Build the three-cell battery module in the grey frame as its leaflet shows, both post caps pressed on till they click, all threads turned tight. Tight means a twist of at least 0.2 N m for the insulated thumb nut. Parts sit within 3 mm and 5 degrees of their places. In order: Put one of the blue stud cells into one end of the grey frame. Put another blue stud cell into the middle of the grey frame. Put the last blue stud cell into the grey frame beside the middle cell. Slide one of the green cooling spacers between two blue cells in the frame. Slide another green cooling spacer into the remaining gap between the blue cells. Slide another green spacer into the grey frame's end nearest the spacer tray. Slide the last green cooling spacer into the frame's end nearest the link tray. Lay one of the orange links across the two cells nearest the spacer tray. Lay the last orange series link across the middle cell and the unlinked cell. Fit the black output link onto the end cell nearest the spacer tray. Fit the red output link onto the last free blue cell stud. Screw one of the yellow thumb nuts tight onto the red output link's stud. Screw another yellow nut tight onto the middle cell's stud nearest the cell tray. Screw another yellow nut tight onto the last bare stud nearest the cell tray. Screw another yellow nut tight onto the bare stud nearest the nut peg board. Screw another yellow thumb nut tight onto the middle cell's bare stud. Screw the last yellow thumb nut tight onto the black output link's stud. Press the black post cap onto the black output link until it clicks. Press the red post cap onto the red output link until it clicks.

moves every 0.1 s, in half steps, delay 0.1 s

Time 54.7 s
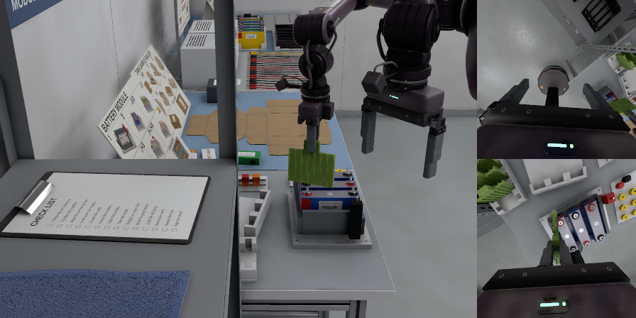C525 R547647576500600500534500594012e579560636 L563601459500600500438500578110e635521441

R554526541500454500500e549468517
R534534525500472500500
R515526512500488500500
R504510502
R502502500500500500500
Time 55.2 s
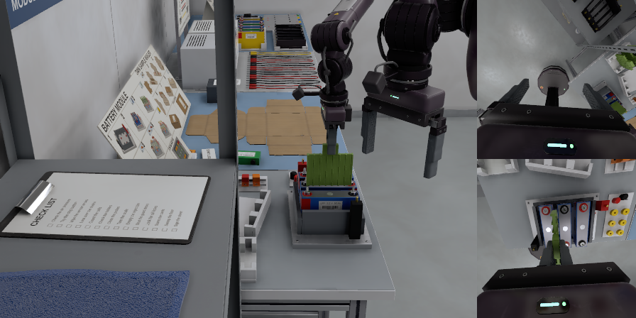C525 R557654585500600500503500600012e592554642 L563601459500600500438500578110e635521441

R504498500
hold
hold
R504502500
R504506500
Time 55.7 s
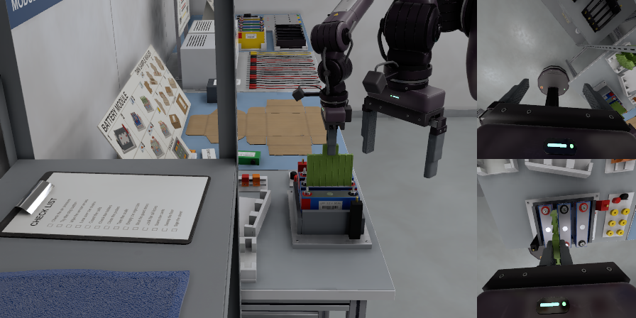C525 R557654585500600500504500600012e592553642 L563601459500600500438500578110e635521441

R504512500
R504518500
R504524500
R504532500
R504538498
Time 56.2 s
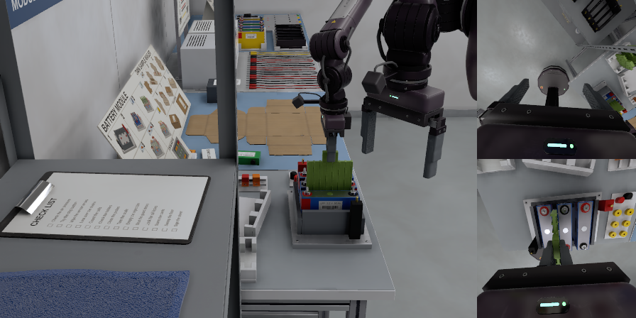C525 R558660585500600500503500600012e590554641 L563601459500600500438500578110e635521441

R502540498
R502536500
R502530500
R504534500
R504538500
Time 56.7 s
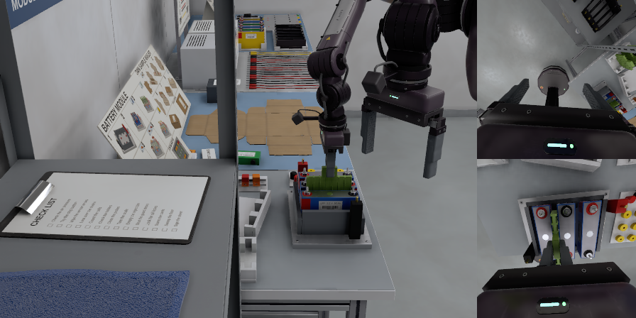C525 R558672585500600500504500600012e582555638 L563601459500600500438500578110e635521441

R502536500500498502500
R502530500
R502520498
R502512500
R502504500
